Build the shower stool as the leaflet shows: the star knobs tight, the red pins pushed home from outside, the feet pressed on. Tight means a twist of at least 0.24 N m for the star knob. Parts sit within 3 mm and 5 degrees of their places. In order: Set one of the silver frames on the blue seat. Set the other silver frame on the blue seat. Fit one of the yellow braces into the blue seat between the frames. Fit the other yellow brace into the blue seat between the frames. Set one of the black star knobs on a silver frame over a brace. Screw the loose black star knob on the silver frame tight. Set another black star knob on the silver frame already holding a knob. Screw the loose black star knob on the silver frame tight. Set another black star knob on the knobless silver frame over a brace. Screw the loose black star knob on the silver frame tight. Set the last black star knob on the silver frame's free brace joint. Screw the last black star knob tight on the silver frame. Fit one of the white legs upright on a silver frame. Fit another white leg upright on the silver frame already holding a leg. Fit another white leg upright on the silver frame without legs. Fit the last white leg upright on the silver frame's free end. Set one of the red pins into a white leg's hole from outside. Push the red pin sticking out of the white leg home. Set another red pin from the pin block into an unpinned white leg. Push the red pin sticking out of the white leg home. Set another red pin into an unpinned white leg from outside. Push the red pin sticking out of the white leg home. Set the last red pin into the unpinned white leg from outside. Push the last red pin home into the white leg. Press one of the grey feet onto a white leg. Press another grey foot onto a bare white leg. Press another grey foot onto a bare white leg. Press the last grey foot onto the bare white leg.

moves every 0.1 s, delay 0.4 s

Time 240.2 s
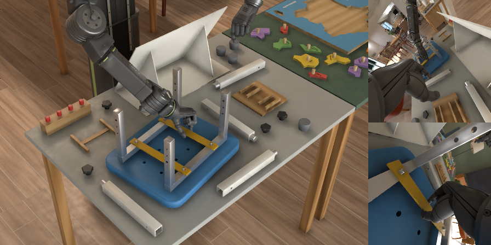C541 R505782568529594480560499580014t513520605i512555606m506537553r492534548l482534543e431689577 L548737639500600499561500579023t513485605i513436605m505464562r492466555l482467550e575653718

Rt500494500i500509500m500500505l500499503
Rt500496500m500499506r500500504
Rt500499500i500503499m499499506l501499505
Rm499500505
Rr500500502
Rr500500502
Rl500500501
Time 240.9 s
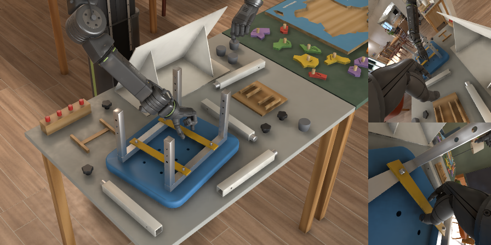C541 R505782568529594480560499580024t512514605i512565606m506536558r492534550l482533546e431689577 L548737639500600499561500579023t513485605i513436605m505464562r492466555l482467550e575653718

Rr500500502
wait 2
R500490500
R500479500
R499465500
R499455501
R498446501500499500500
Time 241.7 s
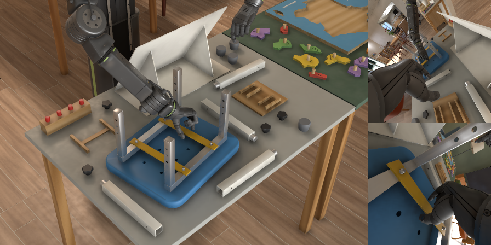C541 R505782568529594480560499580024t512514605i513565605m505537562r492534555l482533550e431689577 L548737639500600499561500579023t513485605i513436605m505464562r492466555l482467550e575653718

R499440501
R499436501
R499435501
R499435501
R499436501
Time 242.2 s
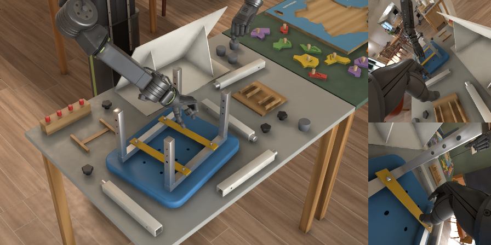C541 R505768568529593479560499580024t512514605i513565605m505537562r492534555l482533550e426678570 L548737639500600499561500579023t513485605i513436605m505464562r492466555l482467550e575653718

R500439501
R500444501
R500456501
R499468500
R499482501
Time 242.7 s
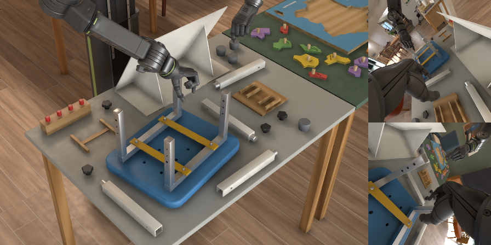C541 R505741568529593479560499580024t512514605i513565605m505537562r492534555l482533550e420658563 L548737639500600500561500579023t513485605i513436605m505464562r492466555l482467550e575653718

hold
hold
hold
hold
R501500502499499497500
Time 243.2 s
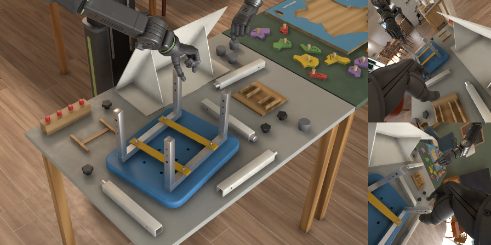C541 R505724568529593479560499580024t512514605i513565605m505537562r492534555l482533550e416647562 L548737639500600499561500579023t513485605i513436605m505464562r492466555l482467550e575653718

R503502505495498490500e494506501
R505505508489496481500e489510502
R505506509482496473500e484513503
R502504507475499470500e481515504
R496502503471503472500e478515505
R491498500471505478500e480512505
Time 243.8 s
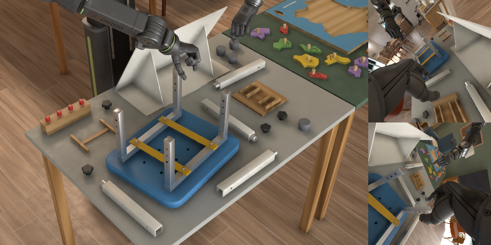C541 R506723568531593479559498580024t512514605i513565605m505537562r492534555l482533550e415647562 L548737639500600499561500579023t513485605i513436605m505464562r492466555l482467550e575653718

R488498497476506485500e483511505
R490499497483505492500e490507503
Re494505502
R498499500
hold
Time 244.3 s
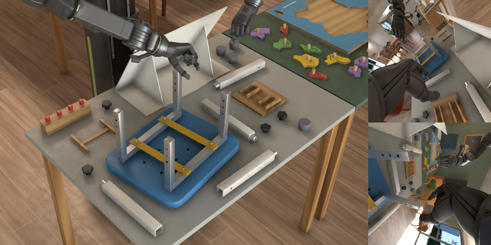C541 R507724570563562453558502581024t512514605i513565605m505537562r492534555l482533550e407652563 L548737639500600499561500579023t513485605i513436605m505464562r492466555l482467550e575653717

hold
hold
hold
R490504503503502501500t500498500i500502500
R479510505507505503500t500492500i500507500
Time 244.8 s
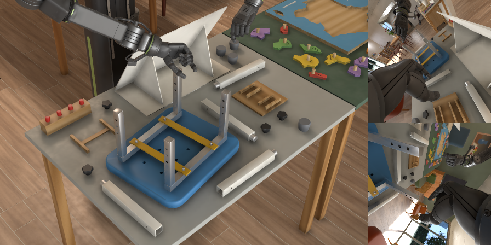C541 R505724568565549442562510578024t512514605i513565605m505537562r492534555l482533550e404654564 L548737639500600499561500579023t513485605i513436605m505464562r492466555l482467550e575652717

R464519507511508505500t500487500i500512500
R453525509514511507500
R446529511517513508500
R443530511518514508500
R443531512519514508500
R444531514519514508500e472502515
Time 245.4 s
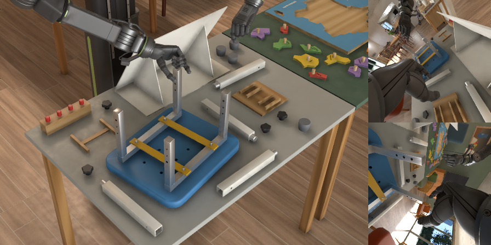C541 R497728570559557443567506574038t512505605i512574605m505537562r492534555l482533550e400654566 L548737639500600499561500579023t513485605i513436605m505464562r492466555l482467550e575652717

R447531518519514508500e478501513
R450532522518514509500e480502512
R453532527518513509500e485505511
R455532531519513509500e489506509
R459532535519514508500
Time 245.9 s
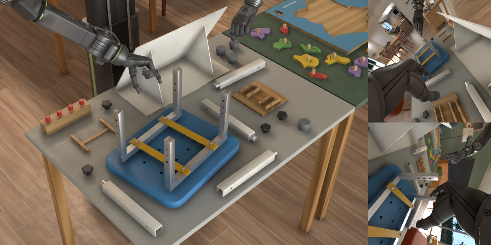C541 R473742575540577451580497560044t512501605i512577605m505537562r492534555l482533550e385657572 L548737639500600499561500579023t513485605i513436605m505464562r492466555l482467550e575653717

R462532540519514508500
R464533544518514508500
R465533546518513509500
R467533547518513509500
R469532546518513508500
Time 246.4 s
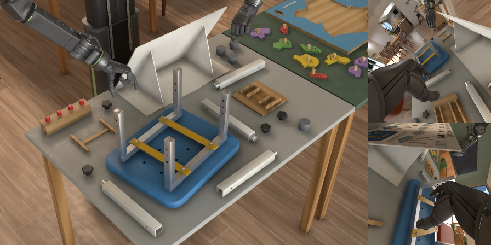C541 R453756587521592468591493541044t512501605i512577605m505537562r492534555l482533550e379658577 L548737639500600499561500579023t513485605i512436605m505464562r492466555l482467550e575653717

R472533541516512507500e509524503
R477534533513510506500
R485532521508506504500
R492528511
R497518504
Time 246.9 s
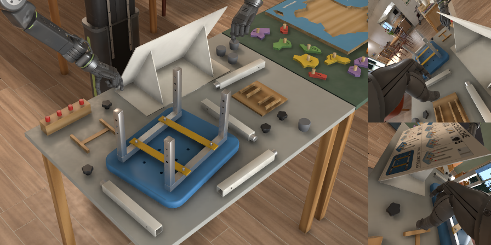C541 R438771607505599491598497521044t512501605i512577605m505537562r492534555l482533550e379666578 L548737639500600500561500579023t513485605i513436605m505464562r492466555l482467550e575653717

hold
hold
hold
hold
R500504501t500504500i500494500
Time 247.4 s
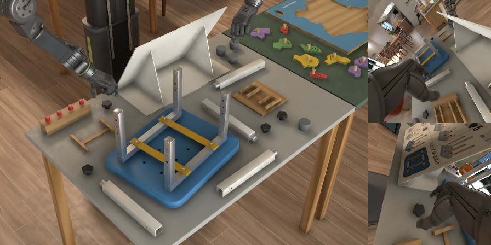C541 R433782614500600500599500513044t512501605i512577605m505537562r492534555l482533550e383676580 L548737639500600500561500579023t513485605i513436605m505464562r492466555l482467550e575653717

R500509501
R500513501t500504500i500494500
R501514500t500504500i500494500
R500514500i500494500
R500513501t500503500i500495500
R499512500500500500500t500503500i500495500
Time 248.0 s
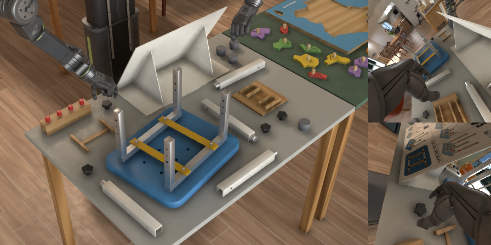C541 R433784614500600500599500513038t512504605i512572605m505537562r492534555l482533550e384677580 L548737639500600500561500579023t513485605i513436605m505464562r492466555l482467550e575653717

R500510501t500504500i500495500
Rt500504500i500496500
Rt500504500i500496500
Rt500505500i500496500
Rt500505500i500496500
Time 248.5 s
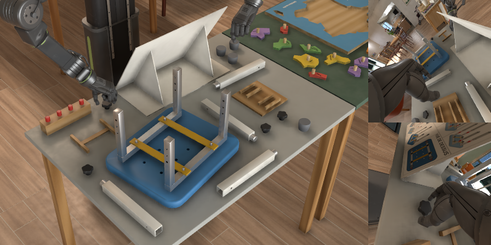C541 R433790614500600500599500513029t512508605i513564605m505537562r492534555l482533550e387681582 L548737639500600499561500579023t513485605i512436605m505464562r492466555l482467550e575653717

Rt500505500i500496500
Rt500501500i500499500
Rt501506499i501494499
Rt501512498i501488497m500500497r500500498l500500498
Rt501515497i502485496
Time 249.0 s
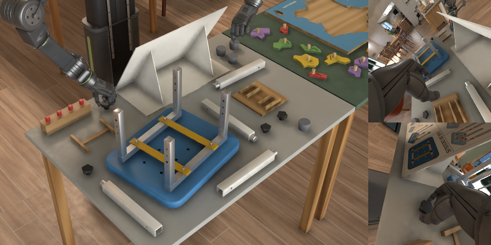C541 R433791614500600500599500513021t512514605i513559605m505537562r492534555l482533550e387683582 L548737639500600499561500579023t513485605i513436605m505464562r492466555l482467550e575653717

Rr500500498l501500498
R500494500t501516497i502485496m500500497r500500498l501500498
R500483500r500500498
R503469497501497499500m500500497r500500498l500500498e490476491
R509456494503492499500m500500497r500500498l500500498e487465488
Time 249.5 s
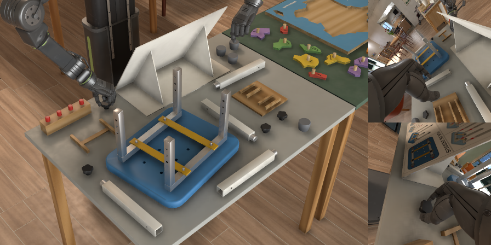C541 R433791614500600500599500513019t513516604i513558605m505537560r492534554l482533549e387683582 L548737639500600500561500579023t513485605i512436605m505464562r492466555l482467550e575653717

R514452490505489498500e487462489
R517455489506487498500m500500498r500500498l500500498
R517460489506487497500
R518463488506486497500e480482507
R520458485507484497500m500501499r499501499l500501499e480484509
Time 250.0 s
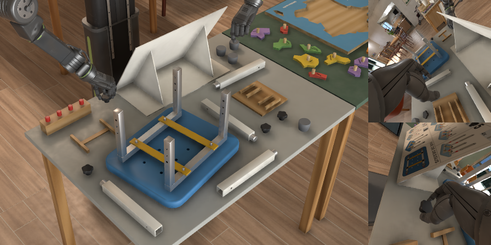C541 R434783613501600501599499517019t512516605i513558605m505537556r492534551l482533546e384676580 L548737639500600499561500579023t513485605i513436605m505464562r492466555l482467550e575653717

R524450482507481497500e486484505
R529443478507478497500
R531442475506477497500
R533443472503477497500r500501499l500501499
R533445469501478497500
